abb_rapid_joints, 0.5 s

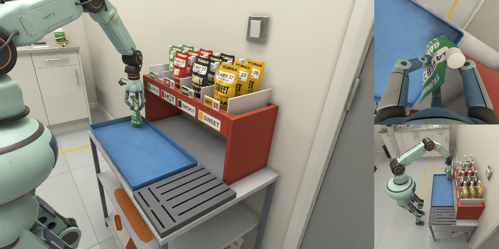R joints -30 59 77 -4 40 37, 504 304 111, 0 0 -100, 100 -6 0, 24, tips 0 -21 147, 16 10 147, -18 10 147. Torso joints 306. Base. Camera 57 -773 571, 52 73 -44, 82 -58 2
MoveAbsJ [-30.0,59.0,76.8,-4.5,39.5,36.5], vmax, fine, tool0;
g_MoveTo 24.4;
Set_thumb [0.0,-20.6,147.0];
Set_index [16.5,9.6,147.1];
Set_middle [-18.3,10.3,146.9];
Set_torso [306.0];
Set_base [0.0,0.0,0.0];

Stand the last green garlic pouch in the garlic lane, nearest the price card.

MoveAbsJ [-30.1,54.9,78.9,-4.3,41.5,36.3], vmax, fine, tool0;
g_MoveTo 4.9;
Set_thumb [0.0,-10.3,142.4];
Set_index [5.0,2.3,141.0];
Set_middle [-5.6,3.6,140.7];
Set_base [0.1,0.1,0.0];
